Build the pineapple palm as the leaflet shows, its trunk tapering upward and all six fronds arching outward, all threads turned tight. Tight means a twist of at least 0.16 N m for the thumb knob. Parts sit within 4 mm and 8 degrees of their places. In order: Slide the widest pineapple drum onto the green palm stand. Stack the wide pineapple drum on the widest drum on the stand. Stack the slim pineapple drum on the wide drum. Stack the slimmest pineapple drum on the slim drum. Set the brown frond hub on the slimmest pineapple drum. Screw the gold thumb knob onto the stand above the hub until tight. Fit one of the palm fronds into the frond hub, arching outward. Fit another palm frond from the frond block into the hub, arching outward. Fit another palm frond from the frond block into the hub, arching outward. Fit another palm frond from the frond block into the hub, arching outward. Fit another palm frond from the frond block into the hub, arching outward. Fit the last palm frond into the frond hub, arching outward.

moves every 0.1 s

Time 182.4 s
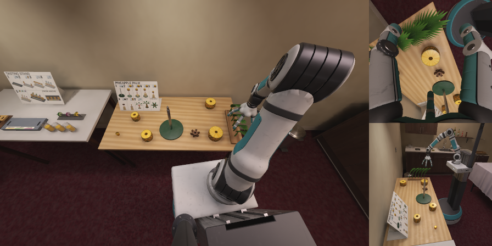C556 R595669372500600500401500485158t500410647i585472647m553573647r447573647l415472647e560537307

R500499499
Rt500498499i502499499m501502499r499502499l498499499
Rt500490495i510497495m506508495r494508495l490497495
Rt500481488i519494489m512516489r488516489l481494489
Rt500477483i523493484m514520484r486520484l477493484
Rt500483485i518494486m511516486r489516486l482494486
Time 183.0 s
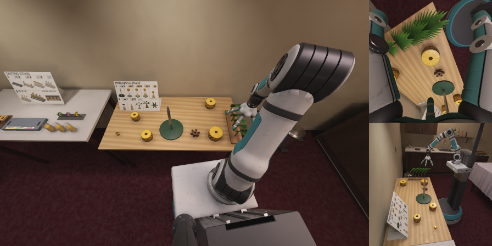C556 R595669372500600500401500485158t500389633i605466635m565590635r435590635l395466635e560537307

Rt500491491
Rm503504496r497504496
hold
hold
R499499501501505500500
R498498504501512499500
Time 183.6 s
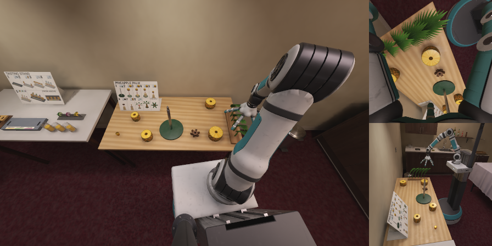C556 R595669372500600500401500488158t500384627i611464630m569596629r431596629l389464630e560537307

R496496507501519498500
R494496510501525498500
R493497510502527499500
R493497510502527499500
R492497510502528499500
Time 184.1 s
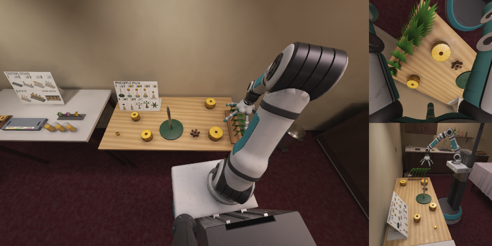C556 R592668378503600502406503533158t500384627i611464630m569596629r431596629l389464630e558537308

R491499509502528499500
R490500508502528499500
R490500508502528499500
R489501508502528500500
R489502507502527500500
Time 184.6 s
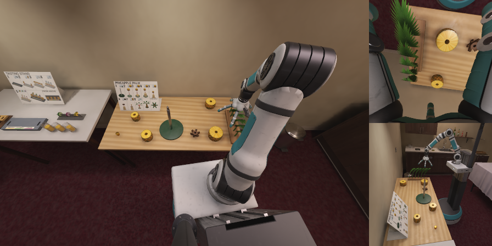C556 R586668383506600503437502577158t500384627i611464630m569596629r431596629l389464630e555538310

R489503507501527500500
R488504506501528500500
R488505506502528499500
R487505505502528499500
R487506504502528500500
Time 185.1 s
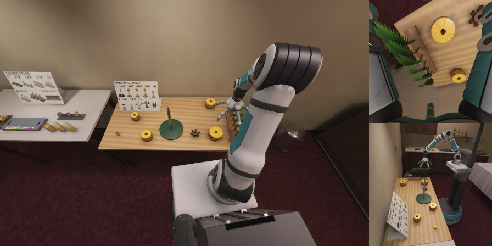C556 R580671387509600501485500599158t500384627i611464630m569596629r431596629l389464630e553540314

R487507505502527500500
R488508505501527499500
R488509504501528499500
R488510503502528499500
R488510503502528499500
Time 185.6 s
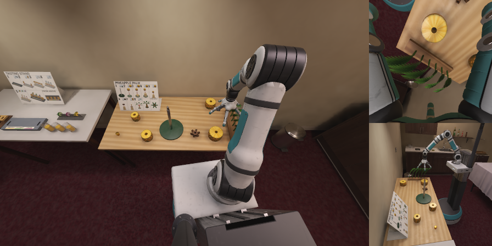C556 R573676390510599499538497593158t500384627i611464630m569596629r431596629l389464630e551542319

R488511502502528499500
R488512502502527499500
R488513502502527499500
R489514502502528499500
R490515501502528498500
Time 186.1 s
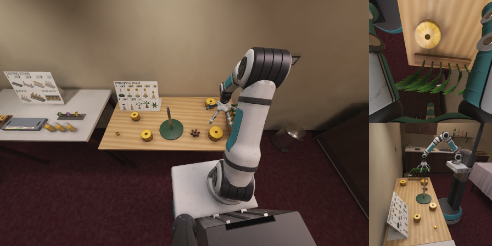C556 R566683392511599496580493560158t500384627i611464630m569596629r431596629l389464630e548547325

R490516500502528498500
R490517500503527498500
R491518501503527498500
R492519500502528498500
R493519500502528498500
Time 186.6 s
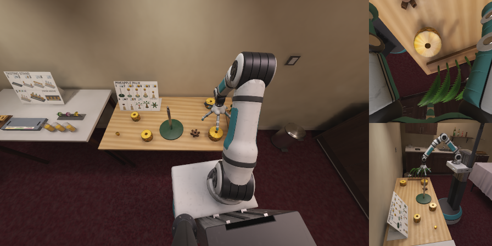C556 R561694392513599493599488510158t500384627i611464630m569596629r431596629l389464630e546553332

R493521499503527497500
R494522499503527497500
R495524499504527498500
R496527498504527498500
R497530498503521498500
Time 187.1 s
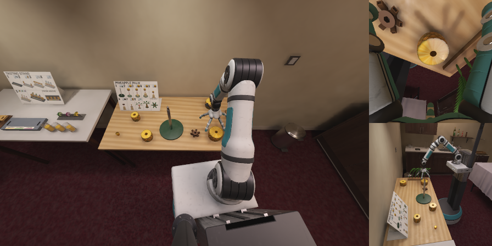C557 R558707392514599492590484459158t500384627i611464630m569596629r431596629l389464630e545561339

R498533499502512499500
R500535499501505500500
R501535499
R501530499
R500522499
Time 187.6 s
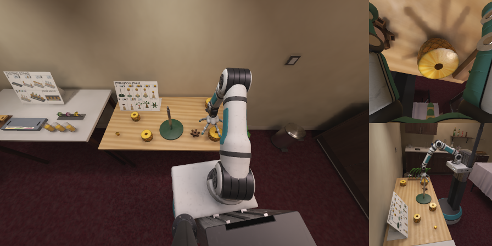C557 R557726392514599491584484448158t500384627i611464630m569596629r431596629l389464630e545575347

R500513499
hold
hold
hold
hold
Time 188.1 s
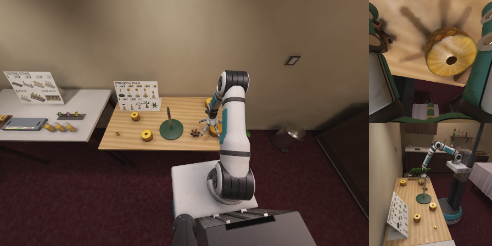C557 R557729392514599492584484449158t500384627i611464630m569596629r431596629l389464630e545578349

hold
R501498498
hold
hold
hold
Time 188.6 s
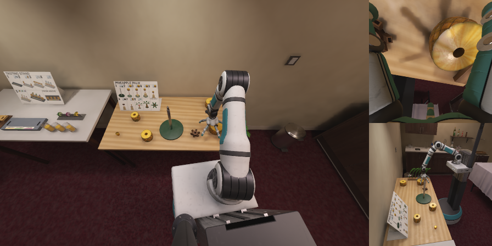C557 R557729391514599492584484449158t500384627i611464630m569596629r431596629l389464630e545577349

R500490502500498500500
R500479506500496500500
R500469510500492500500
R502466514500488500500
R506484520500484499500
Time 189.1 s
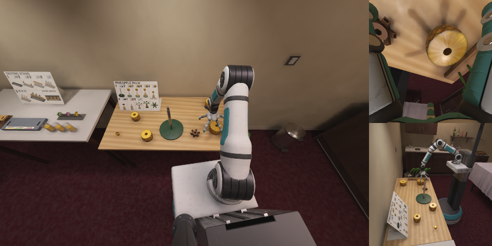C556 R558716398515599494591484462158t500384627i611464630m569596629r431596629l389464630e545570345

R509508523499482499500
R507526517499486500500
R504532509500491500500
R502526502
R501517500501499500500
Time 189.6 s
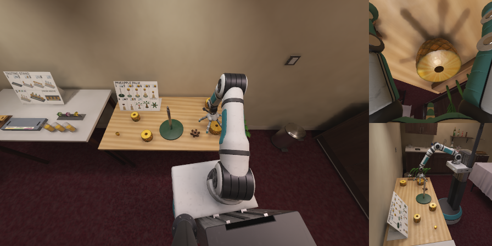C557 R560729404517599496596483480158t500384627i611464630m569596629r431596629l389464630e546582350

R501508499
hold
hold
R499507500
R499515501501499501500
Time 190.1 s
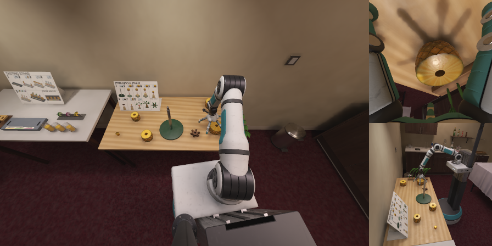C557 R560733404516599496597483480158t500384627i611464630m569596629r431596629l389464630e546584352

R500519500
R500519499
R500517499
R500514499
R500507499
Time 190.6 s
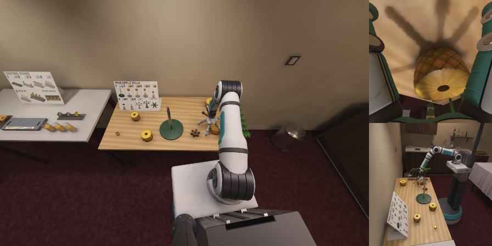C557 R560743404516599497597484481158t500384627i611464630m569596629r431596629l389464630e546593354

R500502499
hold
hold
R501500498500500499500t500503502i498501501m499498501r501498501l502501501
R502500498499501499500t500506506i494502504m497495504r503495504l506502504
R502500498t500509508i491503505m495492505r505492505l509503505
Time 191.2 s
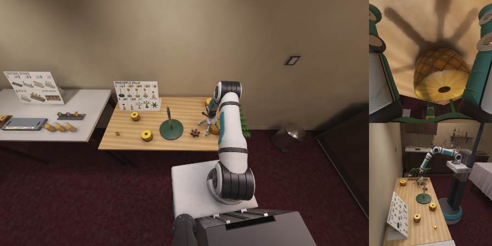C557 R560743404517599496597483480158t500388631i607465632m567593631r433593631l393465632e546594354

R501500499500500499500t500510509i490503507m494491507r506491507l510503507
Rt500511509i489504508m493491508r507491508l511504508
Rt500511508i489504508m493491508r507491508l511504508
Rt500511507i489504507m493491507r507491507l511504507
R501500499500500499500t500511506i489504507m499499501r507491507l511504507
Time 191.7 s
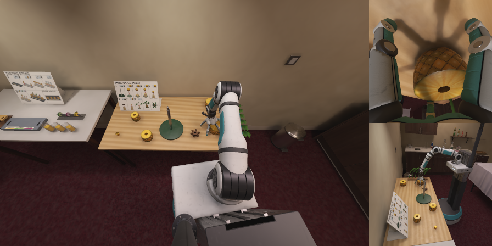C557 R561743404518598496596482480158t500405644i591471643m560583640r441581641l409471643e546594354

Rt500510504i489503505r501500500l511503505
Rt500508502i490503503l510503503
R500501500500500499500t500506500i490503501m499500500l510503501
Ri490503500l510503500
R500500499i490503499l510503499
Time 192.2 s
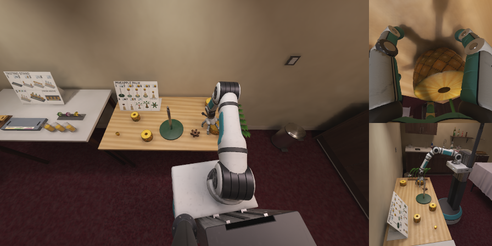C557 R561744404520598496596480480158t500416647i575476647m561584638r440582640l425476647e545595354

R500500499500500500500t500501500i490503500l510503500
R500500499500500499500t500502500i490503500r501499501l510503500
Rt500504500i490503500l510503500
R500500499500500499500t500507500i489504500l511504500
Rt500508500i489504500l511504500
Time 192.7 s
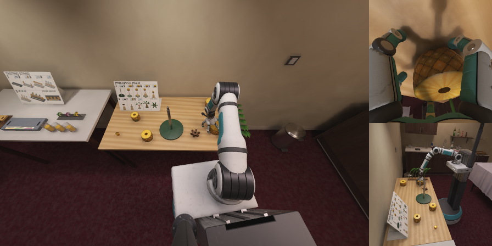C557 R561744404521598496596478480158t500422647i559481647m561584638r440583640l441481647e544595355

R500500499500500499500t500507500i489504500l511504500
R501500499500500499500t500505500i489504500l511504500
R500501499500500499500t500504500i489504500l511504500
R500501499499500499500t500504500i489504500l511504500
R500500499499500498500t500504500i489503500l511503500
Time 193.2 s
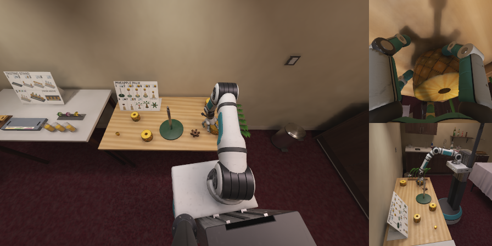C557 R561745404524597495595476481158t500431647i546485647m561584638r440583639l455486647e544596355

R500500499t500505500i500499500l501500500
R501501499500500499500t500505500
R501501499500500499500t500505500i501500499l499500499
R501501499500500498500t500504500
Rt500504500
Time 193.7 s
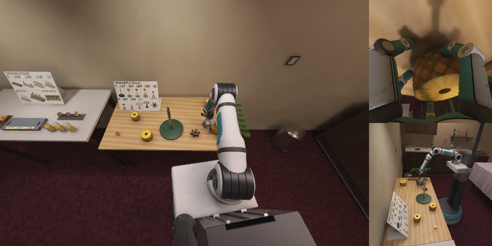C557 R561745404527596495594473481158t500438647i546484647m561584638r440583639l455485647e543597355

R500501499500500499500
R501501499500500499500
R501501499500500498500t500501500
Rt500501500
hold
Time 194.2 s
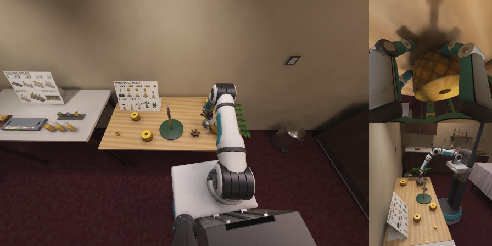C557 R561745404529596494594471481158t500440647i547484646m561584638r440583639l454485646e542598355

Rt500501500
Rt500492500i496502499m496495503r504495503l504502499
Rt500502500i484506496m489484508r511484508l516506496
Rt500514499i471510490m479472512r521471511l529510490
Rt500525497i463513485m473463512r528462511l537513484
Rm473465510r527464509
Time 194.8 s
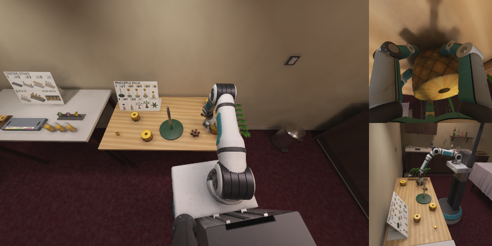C556 R561745404529596494594470481140t500456645i543482646m558576642r443575643l458483646e542598355

R499502500500500500500t500509498m473467509
Rr526468507
Rt500499500m474469508
R499500499
R499491499
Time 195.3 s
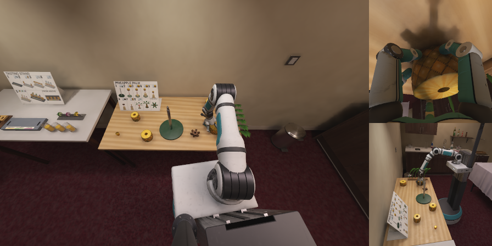C557 R561745404529595494593470481134t500459644i543480646m558573643r444571644l458480646e542598355

R499480500
R500468500t500502500i465519484m474473507l534520484
R501461499i465520484m475474507r526474506
R500458499
R498458501
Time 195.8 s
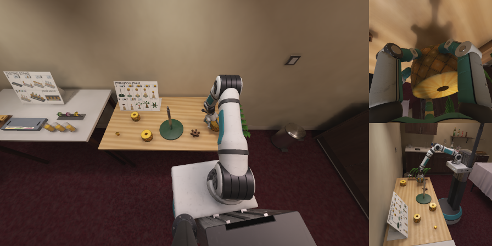C557 R561728404528596495594471481132t500458645i543478646m558571643r444569645l458479646e542584351

R493458505499499499500
R487457509499498498500
R478456513500496498500
R469456515500495498500
R464457516500495497500
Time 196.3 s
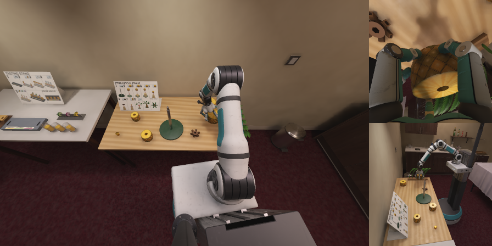C557 R550706410530595496594470487132t500458645i543478646m558571643r444569645l458479646e536570345

R462459515500495497500l534521484
R460461512500494498500
R458461510501494499500
R457462508501494499500m475475507
R457463506500494499500
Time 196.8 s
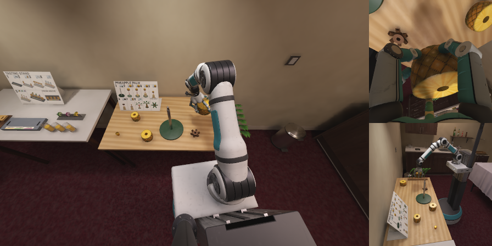C557 R527685417532595501595468497132t500458645i543478646m558571643r444569644l458479646e525563338

R456464503500495499500
R455465500500495499500
R455465498500494500500
R455465496500494500500
R455466494500494500500
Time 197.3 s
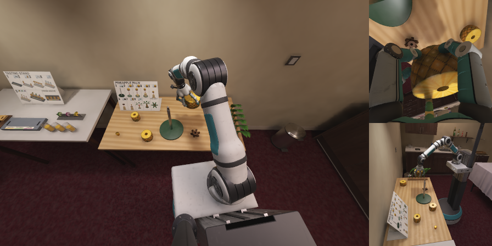C557 R501668416532595505594468508132t500458645i543478646m558571643r444569644l458479646e516557331

R455467491500494500500
R455468488500493500500
R455468486500493500500
R455470483499494500500
R455471481499494500500
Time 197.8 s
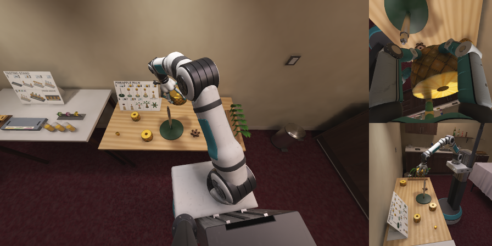C557 R476652409530595508593469520132t500458645i543478646m558571643r444569645l458479646e507554324

R455475478499493500500r526475506
R456481477500493500500
R465494479500494500500
R476507484499496500500
R488514491499498500500
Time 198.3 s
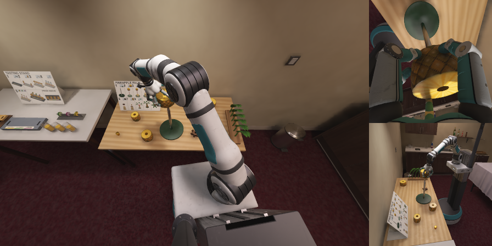C556 R456650399528596509591470530132t500458645i543478646m558571643r444569644l458479646e500554319

R497513496500499500500i465521484
R501506498
hold
hold
hold
R501496499501500499500m475476507
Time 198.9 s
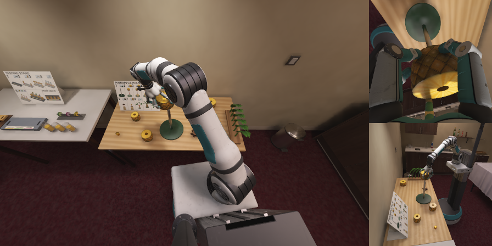C557 R456653399528596509591471530132t500458645i543478646m558571643r444569644l458479646e499555319

R503501499
R506508498501500498500
R508515498
R505518498
R503519499
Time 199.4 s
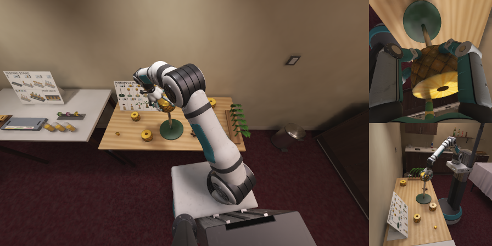C557 R458662399529595510590470530132t500458645i543478646m558571643r444569644l458479646e498556321

R501519499
R501519499
R501520498
R501523499
R501529499
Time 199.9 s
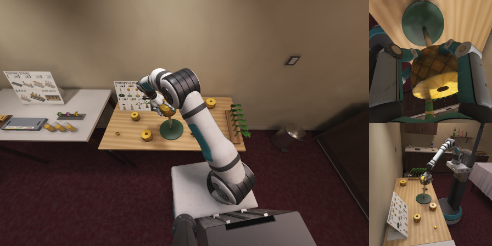C557 R458676399529595510590469530132t500459645i543479646m557572643r443570644l458479646e495562324

R501533499i466520485
R501535499m476475507
R501536499
R501536499
R501536499
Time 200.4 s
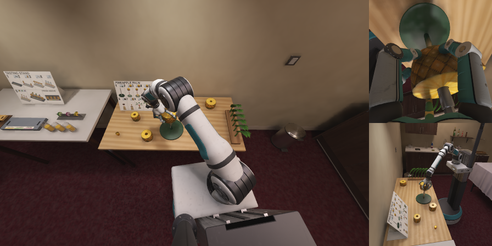C557 R458698399529595510590470530132t500459645i543479646m557572643r443570644l458479646e491573329

R501536499
R501536500
R501536500
R501536500
R501537499
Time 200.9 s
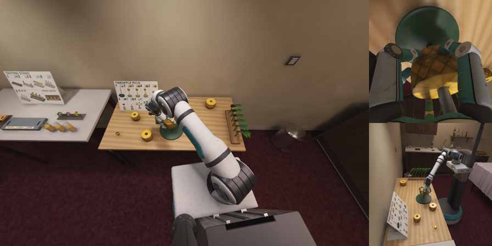C557 R458720399529595510590469530132t500459645i543479646m557572643r443570644l458479646e487588334

R501536499
R501534500r527475506
R501528500
R500519500l534521484
R500512500
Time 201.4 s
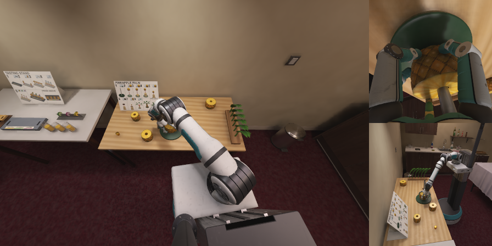C557 R459737399529595510590469530132t500459645i543479646m557572643r443570644l458479646e485603337

R500509500i466519485
R501506500
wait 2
R500497500i473513490m483482506r518480506l527516489
Rt500501500i490505498m494494503r507494503l510506498
Rt500499500i501500500m500500501r500500501l500500501
Rm500501500r500501500l499500500
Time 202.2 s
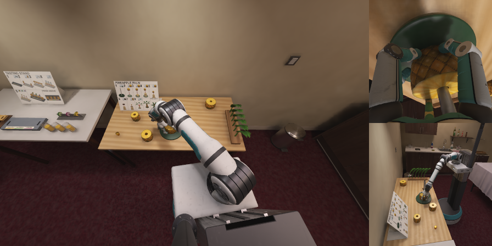C556 R458740399529595510590469530137t500458645i544477647m559574643r441572643l456478647e485607337

R501497499t500499500m500500501
Rt500499500i501501500
Rt500497500i502500500m501501501r501501501l499500500
Rt500490501i509501500m500503500r501504501l492501500
Rt500483501i518499499m499505499r501506499l484499499
Rt500478501i521500500m499507497r500508497l477500499
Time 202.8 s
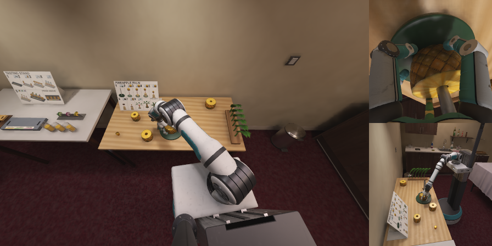C556 R458740399529595510590469530152t500444646i557477646m560579642r440577643l445477646e485607337

Rt500479501i517499500m501507495r499511494l481499500
Rt500482501i513499500m504507494r497511492l485499500
Rt500486500i511498500m505507493r495509492l489498500
Rt500488500i511497500m507509493r494507493l490497500
Rt500489500i511497500m507510492r493508493l490497500
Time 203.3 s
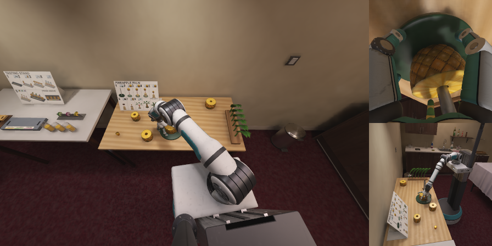C557 R458740399529595510590469530158t500418647i578474647m566591633r434591633l422475647e485607337

Rt500489499i511497499l490497499
Rt500489497i510497497l490497497
Rt500489495i510497495l490497495
Rt500490494i510496494l489496494
Rt500492495i509497495l491497495
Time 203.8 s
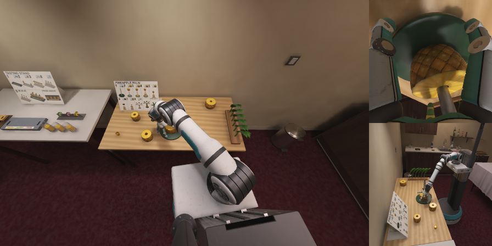C557 R458740399529595510590469530158t500401641i594470641m569596629r430596629l406470641e485607337

R501492499i506498496l494498496
R501482498t500498498i503499498
R498474497
R492471496
R486471495
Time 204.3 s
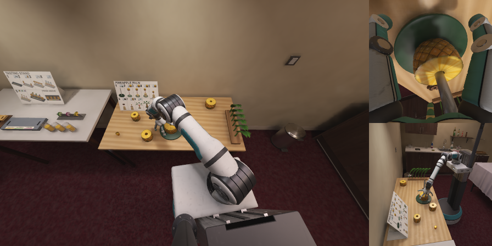C557 R455729398529595511590469530158t500397638i598468639m569596629r430596629l402468638e485599336

R482473493
R479476492
R477478491
R476480491
R475480491
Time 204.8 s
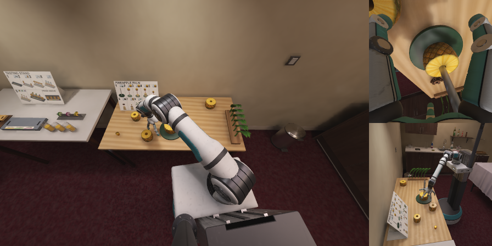C556 R443717394529595510590469530158t500397638i598468639m569596629r430596629l402468638e481593331

R475478496500500501500t500497498i503499497m498497502r502496502l498499498
R473473503502499503500m495493505r505493505
R475467513504498505500i502499498m494491506r506491506
R477462523505497506500t500501501i498501501m501500500r500501500l502501501
R484461533506496506500t500506503i491503505m499498502r502498503l508503505
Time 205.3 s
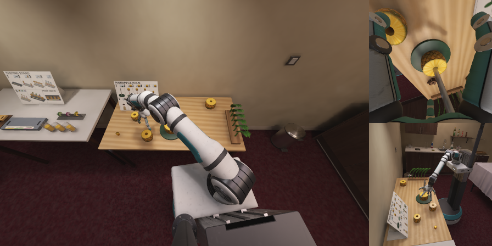C556 R428700401522596517591474532158t500396637i599468637m566590633r435590633l401468637e479591328

R494464540507495506500t500499500i501500500m498498502r502497502l499500500
R508471544507493505500m497497501r502497501
R521480546506492503500m498498501r501498500
R531488545506492502500t500500499i500500499m500501500r502497502l500500499
R538496541505492501500t500500499i500500499m499499501r501499501l499500499
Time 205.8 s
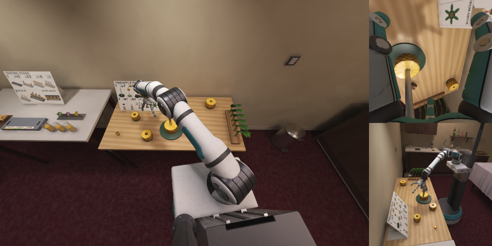C557 R437689426512595530588476541158t500395637i599468637m563588635r438586636l401468637e487588334

R543501537504492499500
R546505533503493498500m499498501
R548508529502494497500
R550509525502493497500
R552511522502493497500
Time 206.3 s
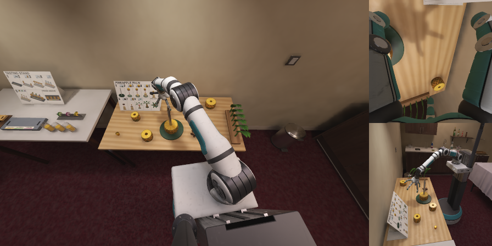C557 R462693444512593536580470552158t500394636i600468636m562586636r438585636l400468637e498588341

R553512519501494497500
R554514515500494497500
R555514512499494497500
R555514509499494496500
R555515505499495496500
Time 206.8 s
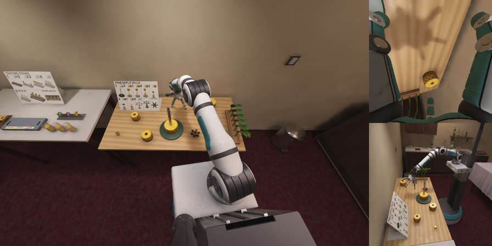C557 R492702451514592536571466561158t500394636i600468636m562586636r438585636l400468637e511588347

R555515502498495497500
R555514499498495497500
R555515496497496497500
R555514492496496497500
R555513488495496498500
